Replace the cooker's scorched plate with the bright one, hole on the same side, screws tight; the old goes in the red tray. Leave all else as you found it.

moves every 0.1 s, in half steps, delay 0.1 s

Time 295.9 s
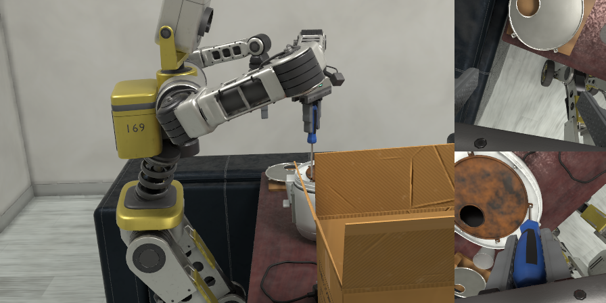C519 R542624641497600500423498436024e528568570 L516644755500600500507500400110e451605783

R497500501496612499500
R497500501496612499500e487472507
R500500500496614499500
R499500502496614499500
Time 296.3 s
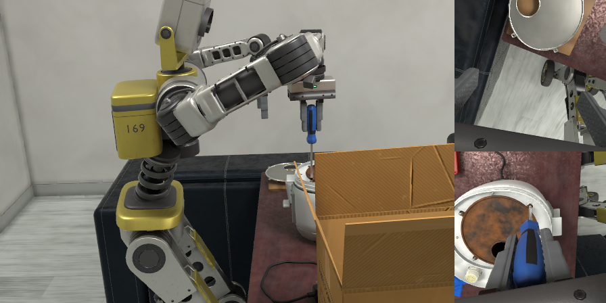C519 R542624641498600499401498515024e525562572 L516644755500600500507500400110e451605783

R499500502496614499500e484468512
R499498502496614499500
R499498502496612499500
R499500502496612499500e483466516
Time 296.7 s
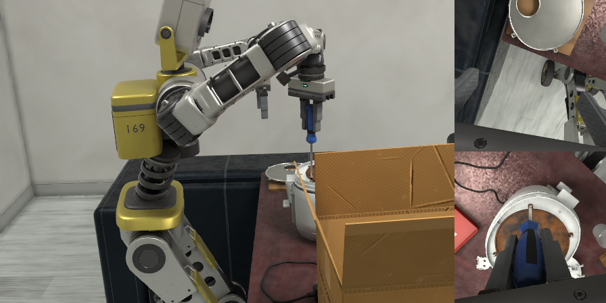C519 R542624641497600498446500584024e522556574 L516644755500600500507500400110e451605783

R499500502497614497500
R499500502497614497500
R499500502496612499500
R501500503496612499500e475466526
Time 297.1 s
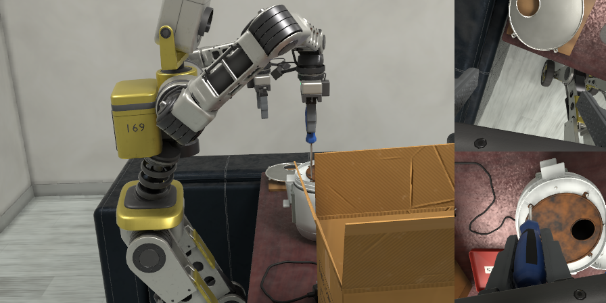C519 R542624642497600498527503596024e518549578 L516644755500600500507500400110e451605783

R501500503497614497500
R499498502497612497500
R500500500497600497500e485482516
R502502501498582499500
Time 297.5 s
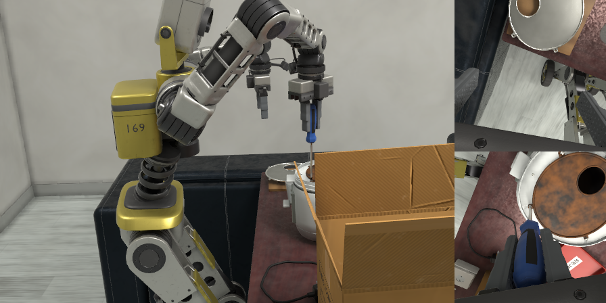C519 R542624642498600498588503547024e513542584 L516644755500600500507500400110e451605783

R500504500500548500500
R500504500
R500508500498502499500
R500510500
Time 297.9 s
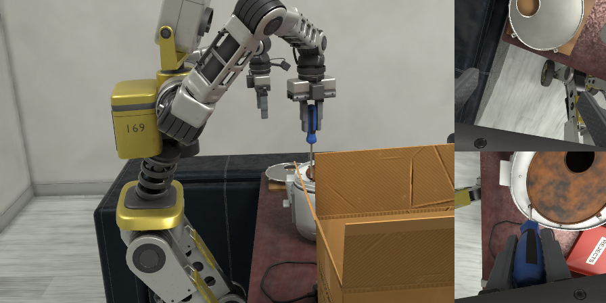C519 R542624642497600498596503527024e512541585 L516644755500600500507500400110e451605783

hold
hold
R501502496
R501496496
R501498496
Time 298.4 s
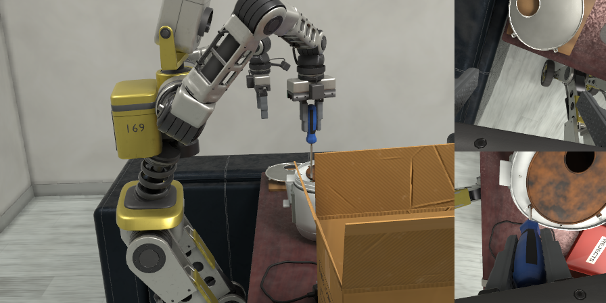C519 R542624642497600498596503527024e512541585 L516644755500600500507500400110e451605783

R498502499
R500508500
R500510500
hold
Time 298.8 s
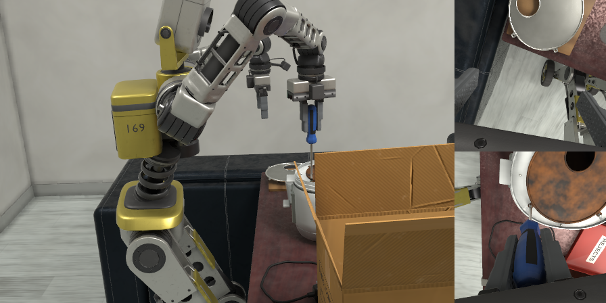C519 R542624642497600497596503527024e512541585 L516644755500600500507500400110e451605783

hold
R500502500
R500496500
R499498502
R499502502
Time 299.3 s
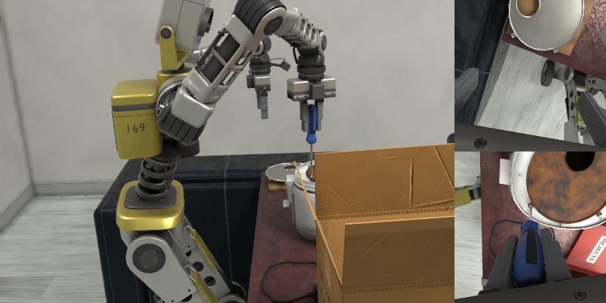C519 R542624642497600497596503527024e512541585 L516644755500600500507500400110e451605783

R500508500
R501510498
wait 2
R500510500502478501500
R499510497502460501500
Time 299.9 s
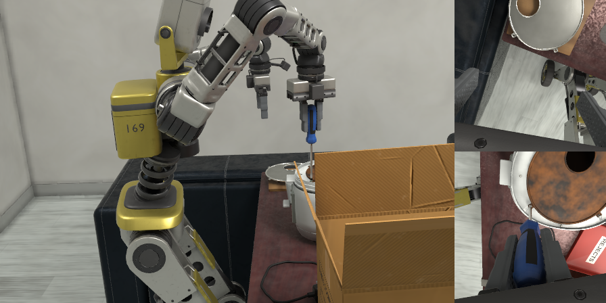C519 R542624642497600498596503529024e512542584 L516644755500600500507500400110e451605783

R494510494506470495500
R488510490509486490500
R490510493507478492500
R497510497501460498500
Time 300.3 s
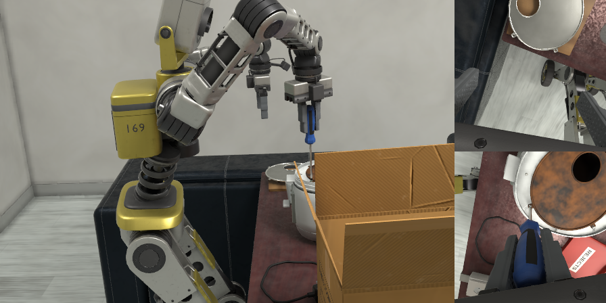C519 R540624641503600502588497547024e511542579 L515644755500600500507500400110e451605783

R506510506494442506500
R512510510490428512500
R506510506494410506500
R498510499499396502500
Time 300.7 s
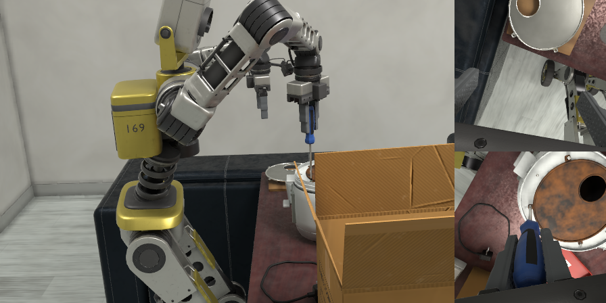C519 R541624642499600498565502576024e515546580 L516644755500600500507500400110e451605783

R495510496502390501500
R497510497500390500500
R499510497499390502500e519530485
R499510497499388502500e517528484
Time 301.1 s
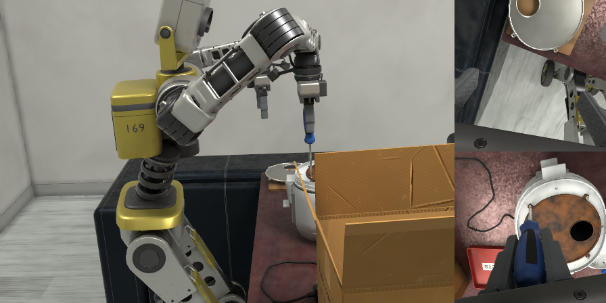C519 R541624642501600497493503600024e520552576 L516644755500600500507500400110e451605783

R499510496499388502500e516530482
R499510496500388500500e516532482
R499510496500388500500e515532484
R501510496500388500500e513532485
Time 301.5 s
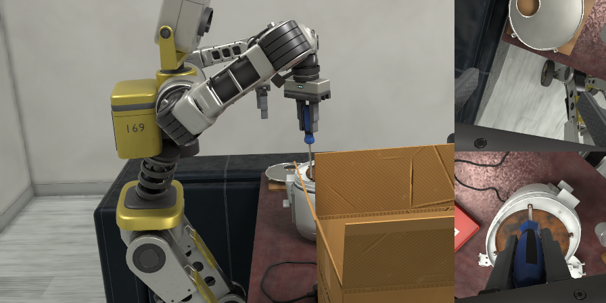C519 R540624642502600498423503564024e523558573 L515644755500600500507500400110e451605783

R501510496499388502500e513532485
R503510497499390502500e513532485
R503510497500390500500e512532487
R503510497500388500500e512532489
